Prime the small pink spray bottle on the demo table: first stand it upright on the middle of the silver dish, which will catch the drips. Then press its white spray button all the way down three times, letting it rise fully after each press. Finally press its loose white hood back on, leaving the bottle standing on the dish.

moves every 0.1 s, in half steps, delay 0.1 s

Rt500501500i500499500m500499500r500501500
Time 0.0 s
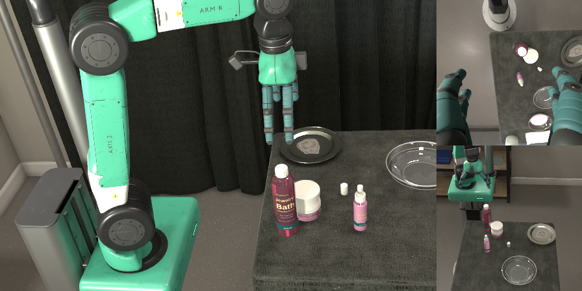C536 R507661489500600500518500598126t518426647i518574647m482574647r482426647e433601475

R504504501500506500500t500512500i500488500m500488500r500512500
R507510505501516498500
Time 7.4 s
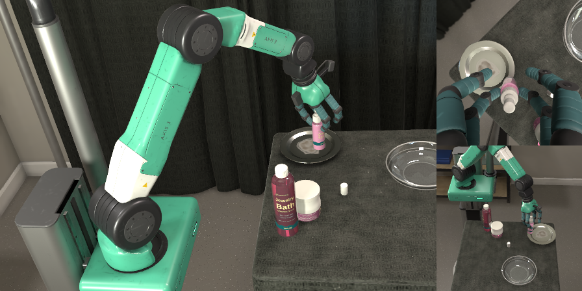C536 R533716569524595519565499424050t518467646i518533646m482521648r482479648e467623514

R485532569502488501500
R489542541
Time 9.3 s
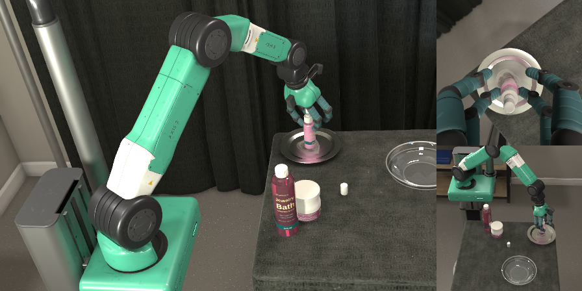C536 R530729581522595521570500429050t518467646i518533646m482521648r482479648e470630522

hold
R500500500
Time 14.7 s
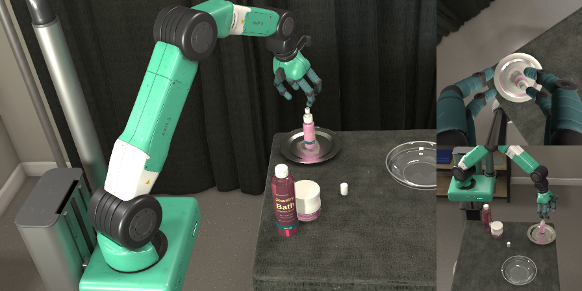C536 R525711587521595523574500433044t518470646i518530646m482534648r482470647e464625520

R503530499
R501528496
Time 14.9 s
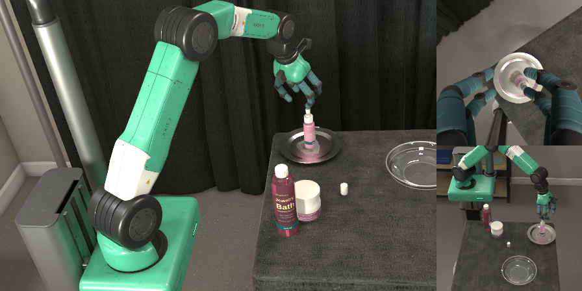C536 R525713587521595523574500433044t518470646i518530646m482531647r482470647e465625521

R501522496
R503514499
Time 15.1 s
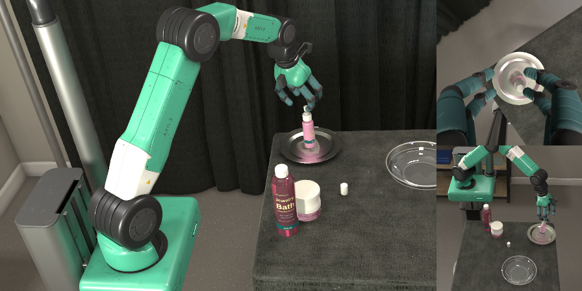C536 R525715586521595523574500433044t518470646i518530646m482530647r482470647e465626521

R502508501
hold
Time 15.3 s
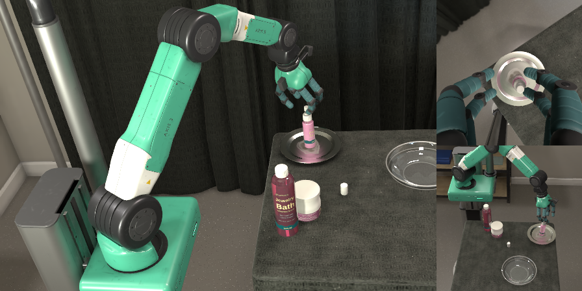C536 R525717586521595523574500433044t518470646i518530646m482530647r482470647e465626521

R500496500
R497486501
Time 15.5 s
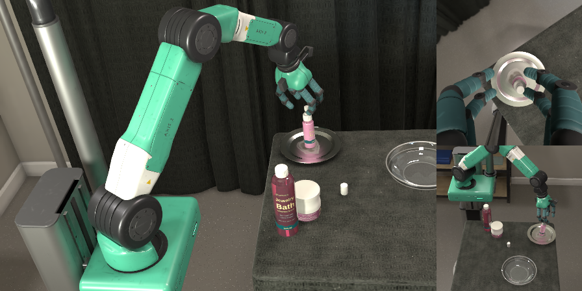C536 R525717586521595523574500433044t518470646i518530646m482530647r482470647e466626521

R497476503
R496470505
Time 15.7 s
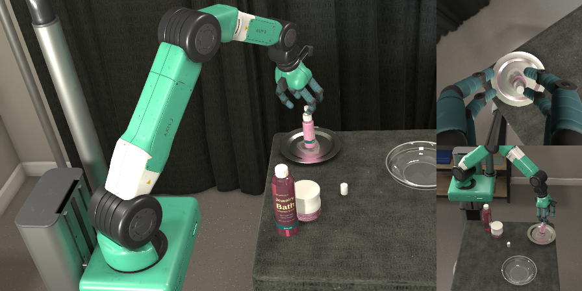C536 R525716586521595523574500433044t518470646i518530646m482530647r482470647e465625521

R497470503
R497474501
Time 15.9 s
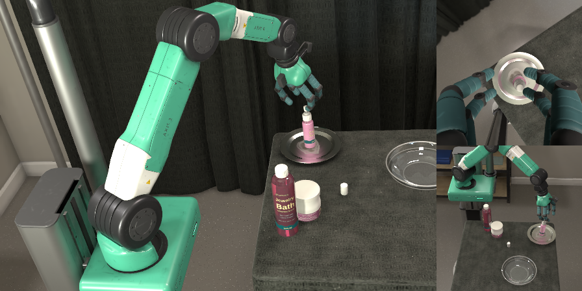C536 R525713587521595523574500433044t518470646i518530646m482530647r482470647e464625520

hold
R500500500
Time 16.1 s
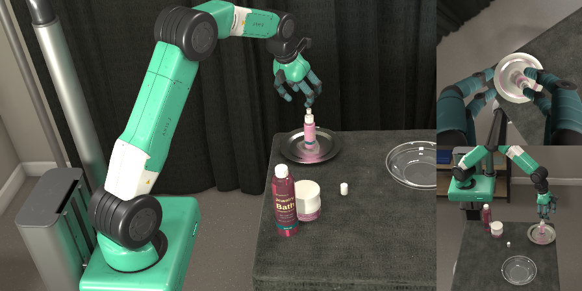C536 R524710587521595523574500433044t518470646i518530646m482530647r482470647e464624520

R503516499
R503526499
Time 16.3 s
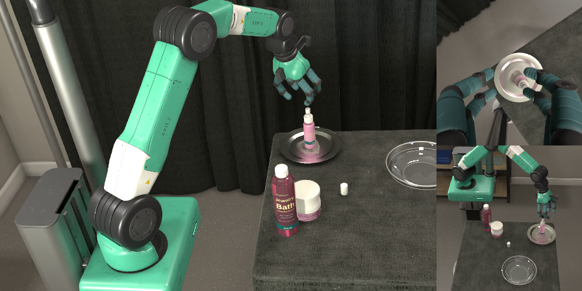C536 R524710587521595523574500433044t518470646i518530646m482530647r482470647e464624520

R503528497
R501528496
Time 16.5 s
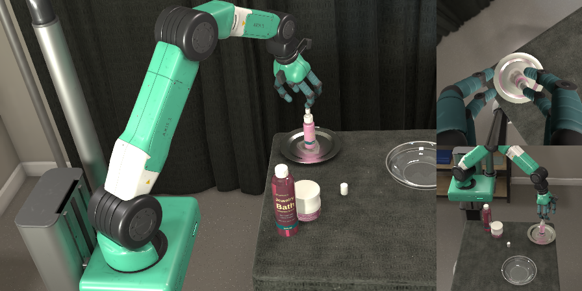C536 R525713587521595524574500433044t518470646i518530646m482529646r482470647e464625520

R503530499
R502528501
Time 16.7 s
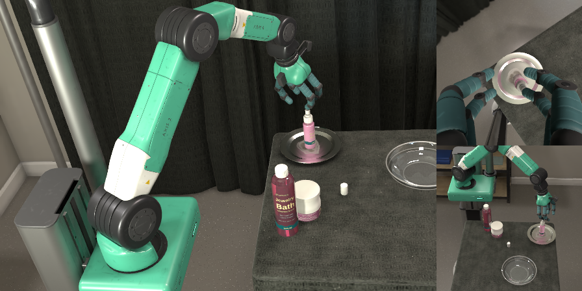C536 R525714586521595523574500433044t518470646i518530646m482528645r482470647e465625521

R500524500m500504502
Rm500505504
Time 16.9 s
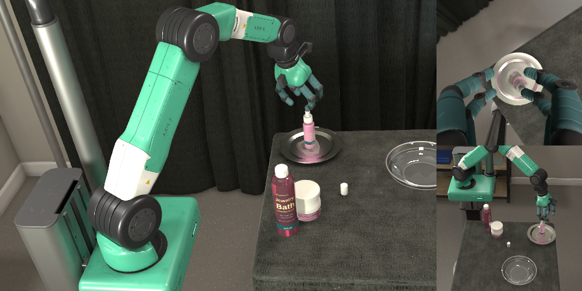C536 R525715586522595523574499433044t518470646i518530646m482526644r482470647e465625521

R499518502m500506504
R497508503m500507505
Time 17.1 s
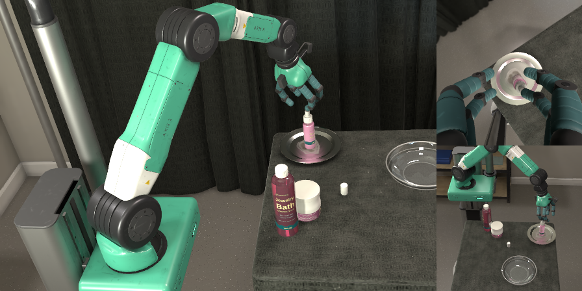C536 R525715586522595523574499433044t518470646i518530646m482526644r482470647e465626521

R496498505m500508505
R496486505
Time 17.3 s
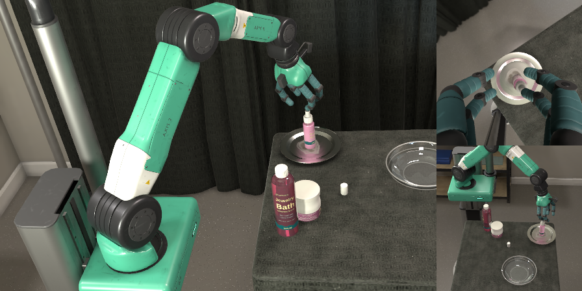C536 R525714586522595522574499433044t518470646i518530646m482528646r482470647e464625521

R497484503m500506503
R499482502
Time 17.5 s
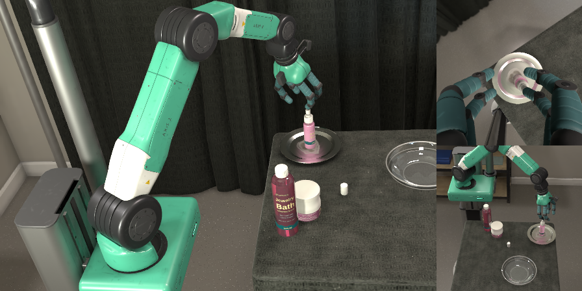C536 R525712587521595522574499433044t518470646i518530646m482532648r482470647e464625520

R500484500m500501500
R500488500m500497498
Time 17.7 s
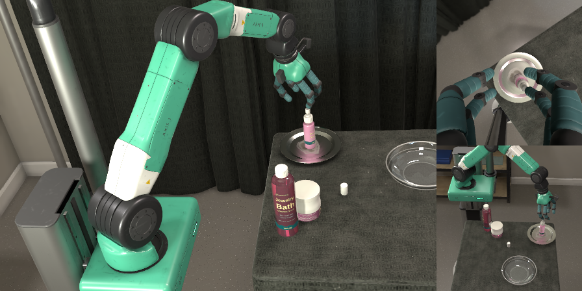C536 R525711587521595523574500433044t518470646i518530646m482534649r482470647e464625520

Rm500496498
hold
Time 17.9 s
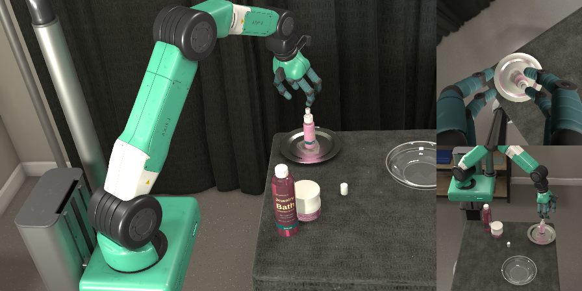C536 R525710587521595523574500433044t518470646i518530646m482534649r482470647e464624520

R500502500m500498499
hold
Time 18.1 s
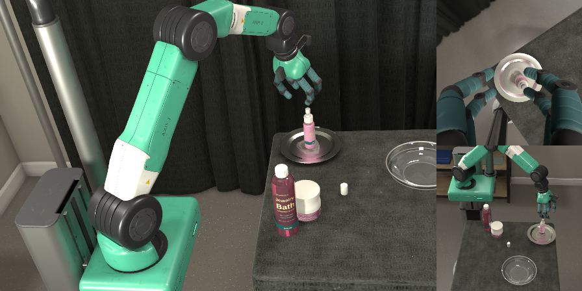C536 R525710587521595523574500433044t518470646i518530646m482530647r482470647e464624520

R500508500
R500516500
R500522500
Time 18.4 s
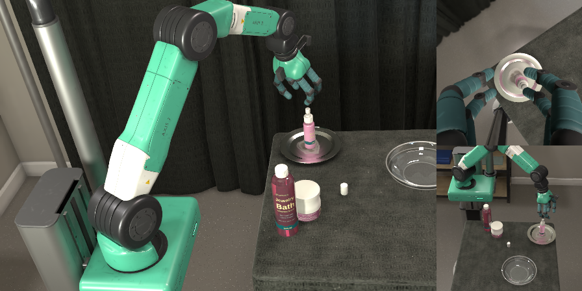C536 R525710587521595523574500433044t518470646i518530646m482530647r482470647e464624520

R503520499
R503516499
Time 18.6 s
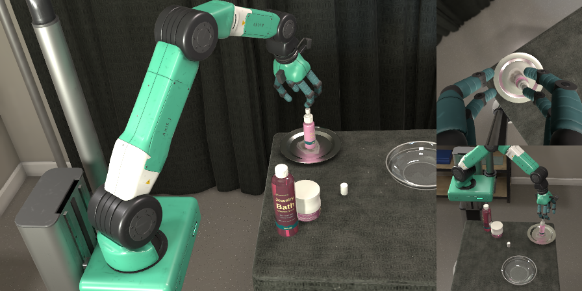C536 R525712587521595523574500433044t518470646i518530646m482530647r482470647e464625520

R501518498
Rm500502501
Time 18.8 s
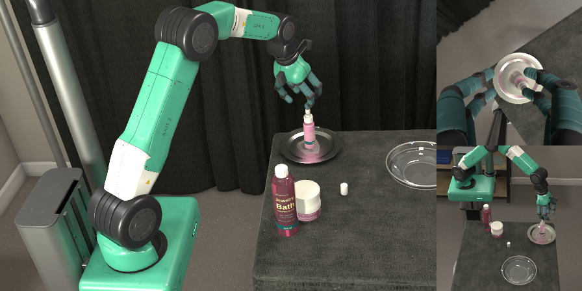C536 R525713586521595523574500433044t518470646i518530646m482528646r482470647e465625521

hold
Rm500504502
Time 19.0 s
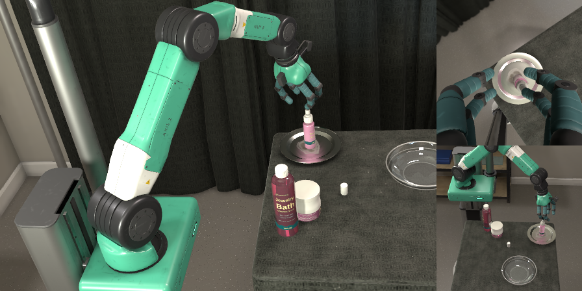C536 R525713586521595523574500433044t518470646i518530646m482528645r482470647e465625521

hold
Rm500504502
R500512500m500505502
R500516500m500505503
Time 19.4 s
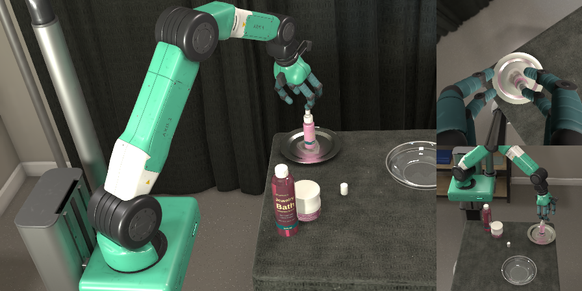C536 R525713586521595523574500433044t518470646i518530646m482528645r482470647e465625521

hold
Rm500505503
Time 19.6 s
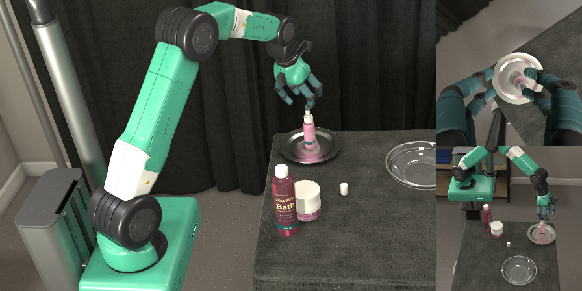C536 R525714586521595523574500433044t518470646i518530646m482529646r482470647e465625521

Rm500506503
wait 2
R499492502m500506502
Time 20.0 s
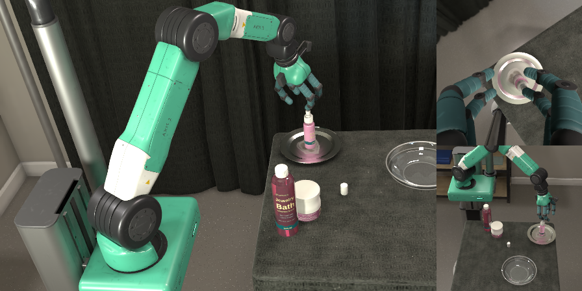C536 R525714586521595523574499433044t518470646i518530646m482529647r482470647e465625521

R499474504
R499476504m500506502
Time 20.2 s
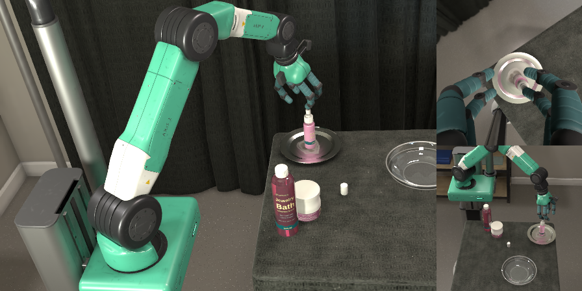C536 R525712586521595523574499433044t518470646i518530646m482531648r482470647e464625521

R499486502m500499499
Rm500496498
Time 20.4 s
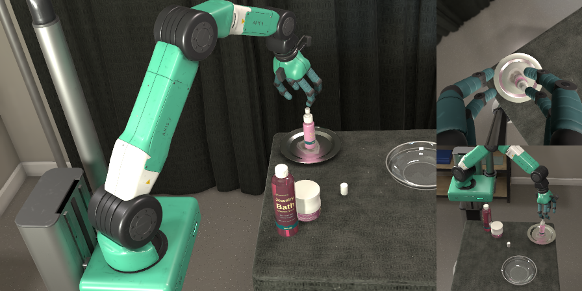C536 R525710587521595523574500433044t518470646i518530646m482535649r482470647e464624520

hold
hold
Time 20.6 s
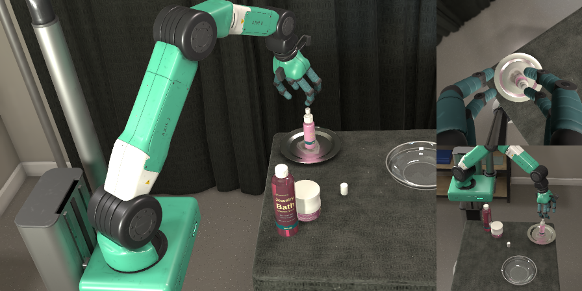C536 R525710587521595523574500433044t518470646i518530646m482531647r482470647e464624520

R503496491500502500500t500504500i500495500m500495500r500505500
R508492477500504500500m500495500
R516492457500508500500t500501500i500499500m500499500r500501500
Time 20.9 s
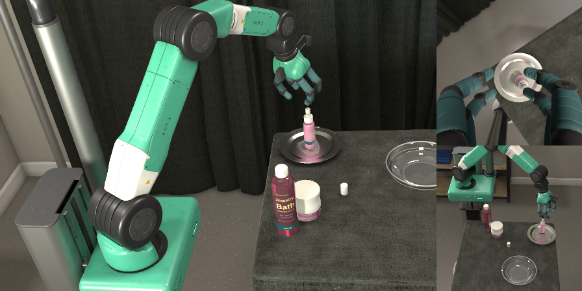C536 R525710586521595523574500433043t518471646i518529646m482530647r482471647e464624519

R523494438500510500500t500506499i500492498m500491498r500509498
R531504416500516500500t500500501i500499500m500499500r500501500
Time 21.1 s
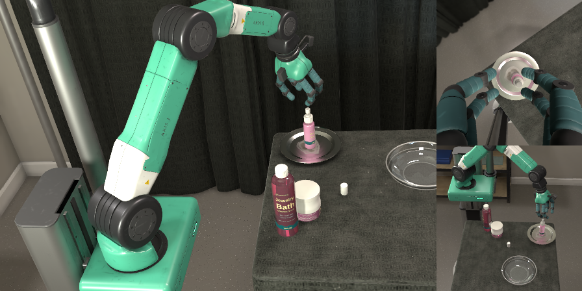C536 R526709583521595523572500431037t518474646i518526646m482527647r482474647e464623517

R536514402500518500500t500505499i500492498m500492498r500508498
R539522395500520500500t500499501i500502501m500502501r500497501
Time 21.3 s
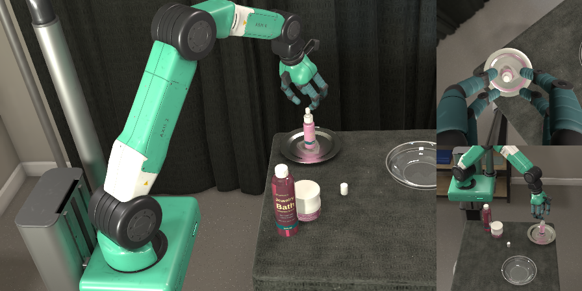C536 R529709575522595522569501428031t518476646i518523646m482523646r482478646e464620513

R539524395500522500500
R539524395498522499500
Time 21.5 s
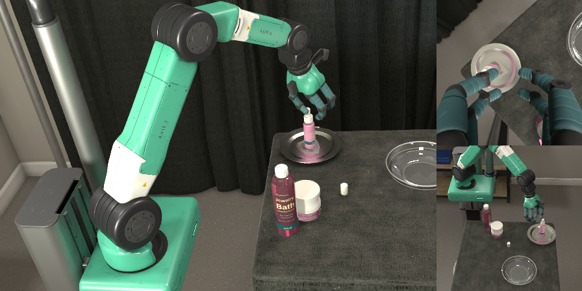C536 R533711564524595521564501423029t518477646i518521645m482522645r482479646e465619509

R537526394498522499500t500499500
R538532397498522499500
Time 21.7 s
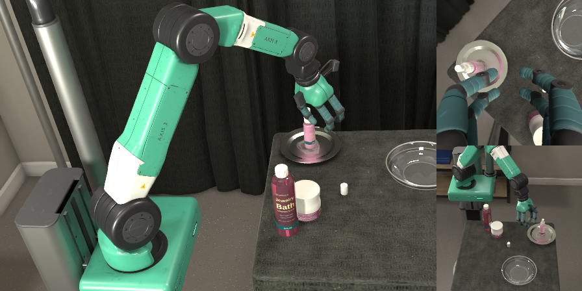C536 R538714551526595518556501417034t518475647i518524646m482524647r482475647e467617502

R536540402500522500500
R530554419500518500500
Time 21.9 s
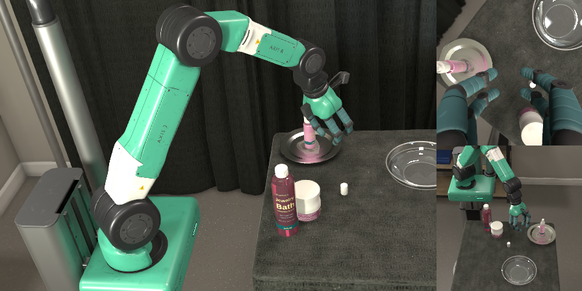C536 R541716543527595517551501414034t518475647i518525646m482525647r482475647e468617500

R523566438500514500500
R514566462498508499500
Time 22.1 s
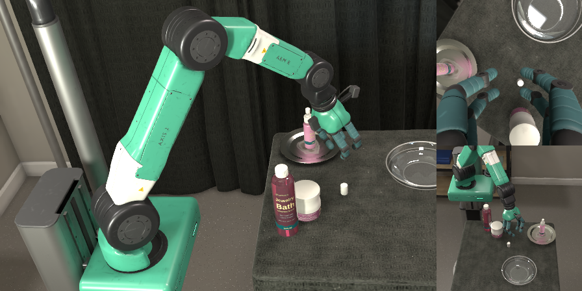C536 R544723533528595515545501410034t518475647i518525646m482525647r482475647e473619497

R507558481498504499500
R502542494
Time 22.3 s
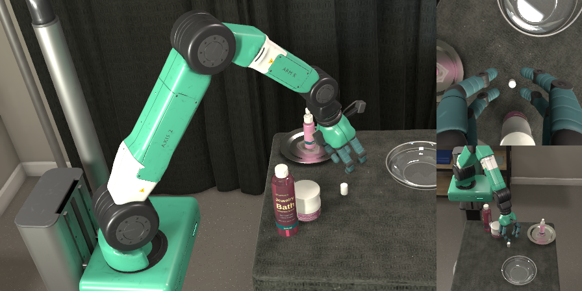C536 R545728530528595514543501410034t518475647i518525646m482525647r482475647e474620497

R499528497
R500514500
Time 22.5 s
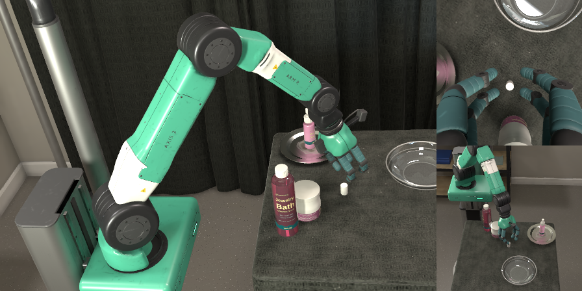C536 R546733529528595513542500409034t518475647i518525646m482525647r482475647e477623498

hold
R500500500
